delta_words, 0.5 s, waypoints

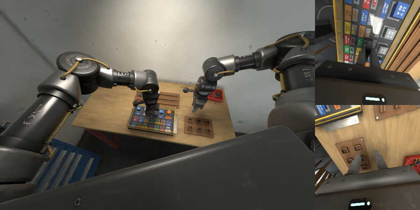R 235 572 367, 0 100 0, 16 0 99, 41. L -36 600 331, 0 100 0, 16 0 99, 13. Base. Head -14 56. Camera 655, 0 83 56, 100 0 0

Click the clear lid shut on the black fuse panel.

R down 1 away 1 tipaway 0 L left 1 down 18 close 13 B500500500
